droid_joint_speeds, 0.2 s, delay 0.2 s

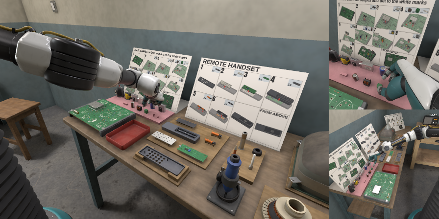R joints -16 74 80 94 -21 25, 431 -607 72, 33 43 -84, 80 -60 0, 11, tips 15 28 124, 15 65 126, 7 44 74, -10 40 66, -22 39 60. Torso joints 299. Base. Camera -355 -707 465, 88 2 -48, 2 -100 0

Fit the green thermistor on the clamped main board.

[0.00, 0.00, -0.02, 0.05, -0.01, -0.05, 0.88, 0.000, 0.000, 0.000, 0.000, 0.000, 0.000, 0.000, 0.000, 0.000, 0.000, 0.000, 0.000, 0.000, 0.000, 0.000, 0.000, 0.000, 0.000, 0.00]
